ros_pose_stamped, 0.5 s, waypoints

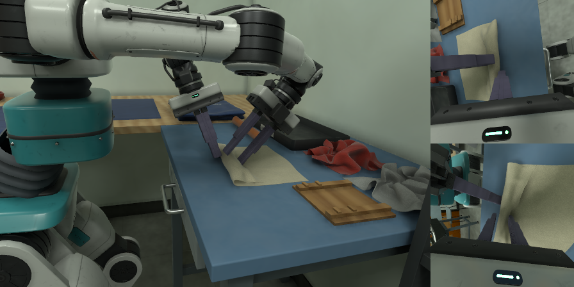R 414 -118 849, -64 4 -76, 76 -4 -64, 35. L 383 -69 840, 31 -28 -91, -94 5 -34, 0. Base. Camera 163 -715 1087, 30 90 -31, 95 -31 3
right_pose: {position: {x: 0.4144, y: -0.1181, z: 0.8492}, orientation: {x: -0.682, y: -0.646, z: 0.235, w: 0.250}}
right_gripper: {position: 0.0350}
left_pose: {position: {x: 0.3825, y: -0.0685, z: 0.8400}, orientation: {x: -0.654, y: 0.726, z: -0.211, w: 0.023}}
left_gripper: {position: 0.0000}
base: {forward: 0.0000, left: 0.0000, turn_left: 0.000}

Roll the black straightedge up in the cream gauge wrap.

right_pose: {position: {x: 0.4226, y: -0.1217, z: 0.8633}, orientation: {x: -0.687, y: -0.648, z: 0.215, w: 0.247}}
left_pose: {position: {x: 0.3824, y: -0.0686, z: 0.8398}, orientation: {x: -0.654, y: 0.726, z: -0.211, w: 0.023}}
